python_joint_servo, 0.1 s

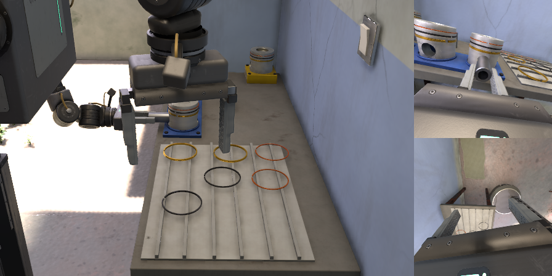R joints 150 52 -137 120 -77 30 -138, 413 -402 410, 0 0 -100, -97 -26 0, 110. L joints -37 44 -35 89 63 26 -129, 274 467 32, 100 1 0, 1 -100 0, 33. Torso joints 827. Base. Camera 441 -913 700, 1 88 -47, 100 0 2
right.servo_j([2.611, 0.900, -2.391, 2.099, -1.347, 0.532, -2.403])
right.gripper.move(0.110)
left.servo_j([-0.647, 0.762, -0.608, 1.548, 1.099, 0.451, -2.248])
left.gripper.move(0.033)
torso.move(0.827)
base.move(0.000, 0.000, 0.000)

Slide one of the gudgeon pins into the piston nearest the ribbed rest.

right.servo_j([2.601, 0.894, -2.393, 2.086, -1.344, 0.532, -2.411])
left.servo_j([-0.615, 0.772, -0.609, 1.552, 1.073, 0.430, -2.255])
left.gripper.move(0.018)
